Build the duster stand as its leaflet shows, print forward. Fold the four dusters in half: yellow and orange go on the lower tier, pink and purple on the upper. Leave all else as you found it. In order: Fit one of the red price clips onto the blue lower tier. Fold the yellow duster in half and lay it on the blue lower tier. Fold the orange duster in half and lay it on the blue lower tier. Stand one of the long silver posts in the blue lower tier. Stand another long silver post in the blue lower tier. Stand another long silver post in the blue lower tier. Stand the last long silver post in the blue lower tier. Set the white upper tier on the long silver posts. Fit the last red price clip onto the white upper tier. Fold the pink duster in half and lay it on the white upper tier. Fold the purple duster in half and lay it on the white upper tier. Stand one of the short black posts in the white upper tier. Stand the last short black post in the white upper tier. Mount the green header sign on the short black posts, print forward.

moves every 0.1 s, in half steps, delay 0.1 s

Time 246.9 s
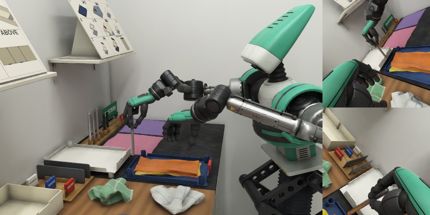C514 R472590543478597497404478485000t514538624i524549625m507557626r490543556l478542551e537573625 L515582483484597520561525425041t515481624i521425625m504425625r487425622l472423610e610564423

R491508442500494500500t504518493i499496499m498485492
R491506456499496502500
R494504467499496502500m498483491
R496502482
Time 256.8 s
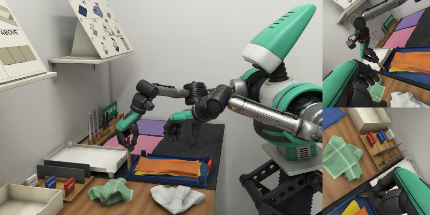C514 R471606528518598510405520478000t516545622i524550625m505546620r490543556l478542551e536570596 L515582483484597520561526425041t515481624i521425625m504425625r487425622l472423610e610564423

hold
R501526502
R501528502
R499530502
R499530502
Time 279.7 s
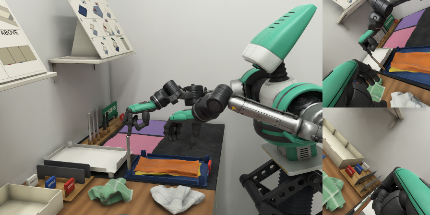C514 R471592530467593483409464480000t521544580i517551625m506543574r490540566l478539560e537578621 L516582483484597520561526425041t515481624i521425625m504425625r487425622l472423610e610564423

Ri501494498
R494544500
Ri501492497
hold
Ri501492497
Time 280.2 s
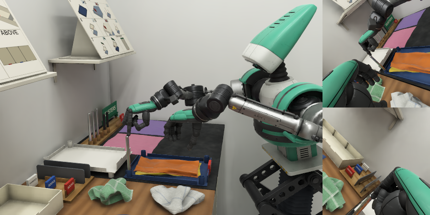C514 R471592530467593483409464480000t521544580i516552626m506543574r490540566l478539560e537578621 L516582483484597520561526425041t515481624i521425625m504425625r487425622l472423610e610564423

hold
R496548501i501491497
R496550501i502490496
R494552500
Ri502489496
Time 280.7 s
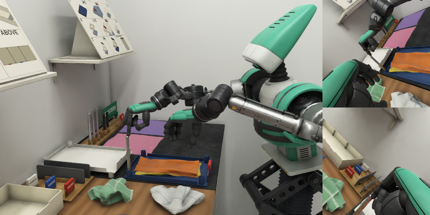C514 R471592530466593483409463480000t521544580i516552626m506543574r490540566l478539560e537578621 L516582483484597520561526425041t515481624i521425625m504425625r487425622l472423610e610564423

R494554500i502488496
Ri502487495
Ri502488496
Ri502486495
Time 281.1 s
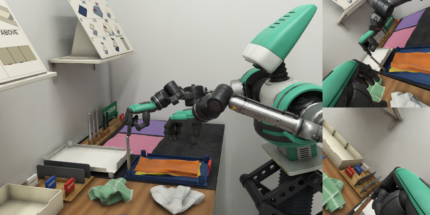C514 R471592530466592483409463480000t521544580i517551626m506543574r490540566l478539560e537578621 L516582483484597520561526425041t515481624i521425625m504425625r487425622l472423610e610564423

Ri502486495
R493554502i502486495
R493558502
R494560500
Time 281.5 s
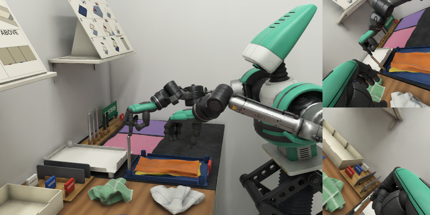C514 R471592530466592483409463480000t521544580i517547624m506543574r490540566l478539560e537578621 L516582483484597520561526425041t515481624i521425625m504425625r487425622l472423610e610564423

R494562500i502490496
Rt500501500
hold
hold
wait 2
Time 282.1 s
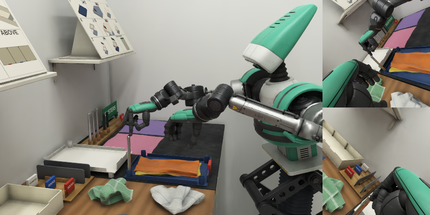C514 R471592530466592483409463480000t521544580i519546624m506543574r490540566l478539560e537578621 L516582483484597520561526425041t515481624i521425625m504425625r487425622l472423610e610564423

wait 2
R494558500
R494552500
R492544500i500491496
R492534500
R494520500i500495497
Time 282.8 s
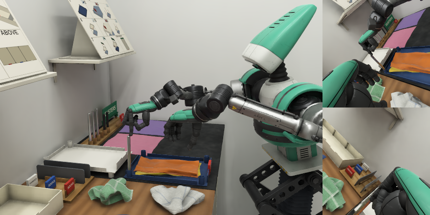C514 R471592530467593483409464480000t521543580i518544623m506543574r490540566l478539560e537578621 L516582483484597520561526425041t515481624i521425625m504425625r487425622l472423610e610564423

R496506501i500497498
R498492501i500497498e499486498
R500480500i500496498e499482498
R500470500i499500500e499482498
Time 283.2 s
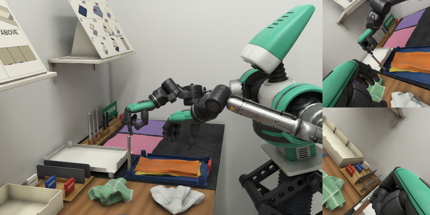C514 R470591530470594485408467480000t521544580i518541621m506543574r490540566l478539560e537577620 L515582483484597520561525425041t515481624i521425625m504425625r487425622l472423610e610564423

R502474501i499504502e499486498
R500482500i499505503
R498488499i499504502
Ri499503501
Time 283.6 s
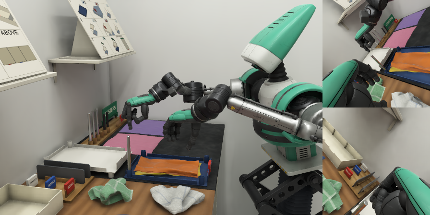C514 R470586530470594485408467480000t521544580i518545623m506543574r490540566l478539560e536574620 L515582483484597520561526425041t515481624i521425625m504425625r487425622l472423610e610564423

Ri499503501
hold
hold
hold
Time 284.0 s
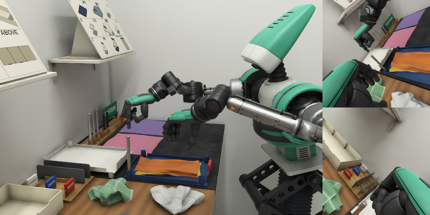C514 R470585530470594485408467480000t521544580i517548625m506543574r490540566l478539560e536573619 L515582483484597520561525425041t515481624i521425625m504425625r487425622l472423610e610564423

hold
R502504501
hold
R500502500
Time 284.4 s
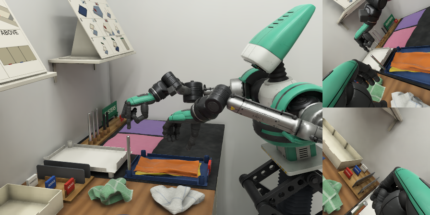C514 R471586530470594485408467480000t521544580i517548625m506543574r490540566l478539560e536573619 L515582483484597520561525425041t515481624i521425625m504425625r487425622l472423610e610564423

hold
hold
hold
Rt500500503i500504501m500500501
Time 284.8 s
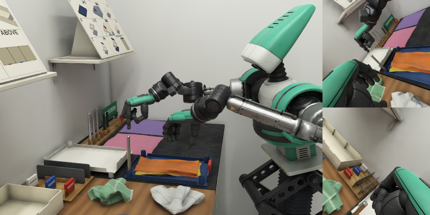C514 R470586530470594485408467480000t521544580i517548625m506543574r490540566l478539560e536573619 L515582483484597520561525425041t515481624i521425625m504425625r487425622l472423610e610564423

Rt499497520i499519504m499501514
Rt496478539i501535504m499512534
Rt495455539i504547500m499542547
Rt496451522i505537496m500555534l501500500
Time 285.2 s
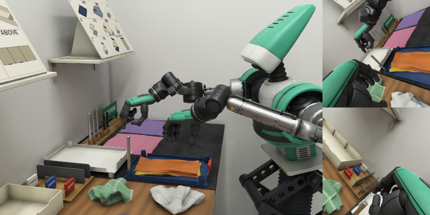C514 R470586530470594485408467480012t519534611i517575629m505548600r490540566l478539560e536573619 L515582483484597520561525425041t515481624i521425625m504425625r487425622l472423610e610564423

Rt498466505i502523495m501548515
Rt499483498i504510497m501527502
Rt499493498
hold
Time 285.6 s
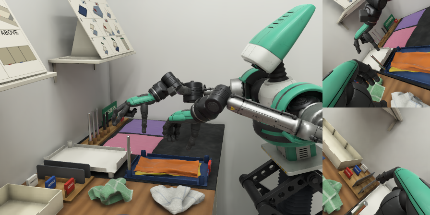C514 R470586530470594485408467480096t515490624i522602625m506605626r490540566l479539560e536573619 L515582483484597520561525425041t515481624i521425625m504425625r487425622l472423610e610564423

Rt500499500i501502499m500499500
hold
R500500500501500498500t500503501i501500500m500498500
R498500499501500496500t500506502i500502499m501500500
R499500498503500495500t500512503i500501500m500498500r500500498l500500499
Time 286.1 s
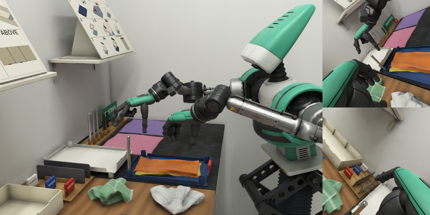C514 R470586530471594485407468480096t515490624i524600626m506604626r490540566l479539560e536573619 L515582483484597520561525425041t515481624i521425625m504425625r487425622l472423610e610564423

R499500498504500493500t500505500i500500499m500496499r500501500l500499500
R497500497505502491500t500505500i500497499m500493500l500500501
R497502497505502491500t500500499i500492499m500489500r500500501l500500501
R497504497505500491500t500504499i500496499m500493500
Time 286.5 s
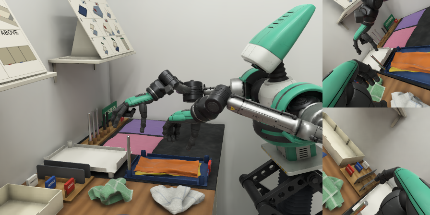C514 R470586529476596488406474480085t515498625i523597626m506599625r490541566l478539560e536572617 L515582483484597520561525425041t515481624i521425625m504425625r487425622l472423610e610564423

R496504499507500489500t500509500i500493500m500491500
R496504499507500489500t500511500i500493500m500494500
R497508497507500489500t500512500i500488500m500489500
R496512499505502489500t500502500i500499500m500498500l501500499
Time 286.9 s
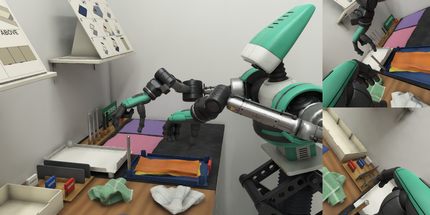C514 R469588529483598492404482478065t515508625i523587625m506588625r490540566l478539560e535570613 L515582483484597520561525425041t515481624i521425625m504425625r487425622l472423610e610564423

R499514498505502489500t500509499i500496500m500495499r500500498l501500498
R499514498505502489500t500502500i500496500m500496500r499500500l501500500
R499514498506500491500t500507500i500489500m500490500r500500501
R498514499506500493500t500510500i500488500m500488500r500500501l500500501
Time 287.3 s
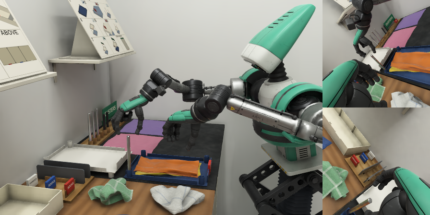C514 R469591529491600496403490479052t515515624i523581625m506581625r490540565l479539559e535570609 L515582483484597520561525425041t515481624i521425625m504425625r487425622l472423610e610564423

R498518501503500495500t500511500i500488500m500488500
R500524500501500496500i500495500m500495500
R500534500501500498500t500503500i500496500m500496500
R500536500
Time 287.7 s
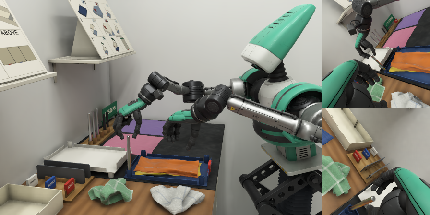C514 R469595529494600499402494479029t515525624i523569625m506570625r490540566l479539560e535570607 L515582483484597520561525425041t515481624i521425625m504425625r487425622l472423610e610564423

R500524500t500508498i500494499m500495499r500500498l500501498
R500508500t500502500i500498500m500499500r500500499l500500499
Rt500499500i500501500r500500501l500500501
Rr500500501l500500501
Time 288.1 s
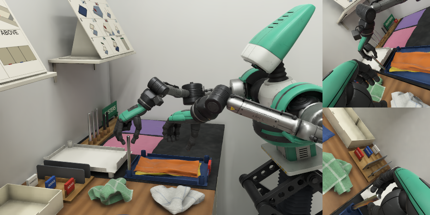C514 R469599529494600499402494479021t515529624i524565625m506566625r490540565l478539559e535573608 L515582483484597520561525425041t515481624i521425625m504425625r487425622l472423610e610564423

hold
hold
R500498500
R502496501
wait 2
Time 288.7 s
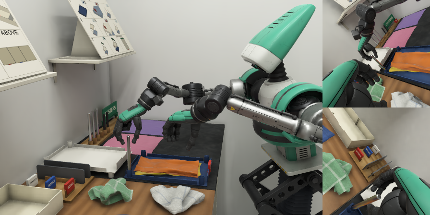C514 R469599529494600499402494479026t515526624i524567625m506567625r490540566l478539560e535573608 L515582483484597520561525425041t515481624i521425625m504425625r487425622l472423610e610564423

hold
Rt500505500i500495500m500496500
hold
Ri500495500m500495500
Rt500504500i500495500m500495500
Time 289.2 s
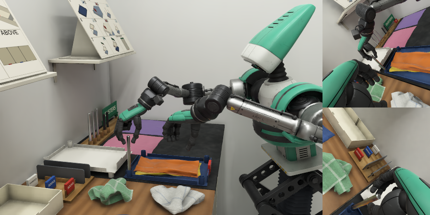C514 R469599529494600499402494479018t515530624i524563625m506563625r490540566l478539560e535573608 L515582483484597520561525425041t515481624i521425625m504425625r487425622l472423610e610564423

Ri500495500m500495500
Rt500503500i500495500m500495500
Rt500504500i500495500m500495500
Ri500495500m500495500
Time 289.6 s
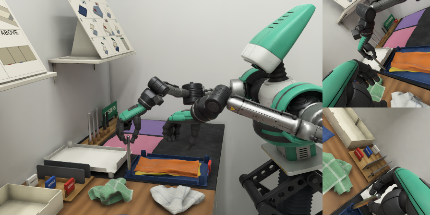C514 R469599529494600499402494479009t516534624i524557626m506557625r490540566l478539560e535573608 L515582483484597520561525425041t515481624i521425625m504425625r487425622l472423610e610564423

Rt500502500i500494500m500495500
Rt500502499i500498499m500499499
R500500500t500508497i499498498m500498498r500500498l501500498
Rt501510497i499498498r500500497
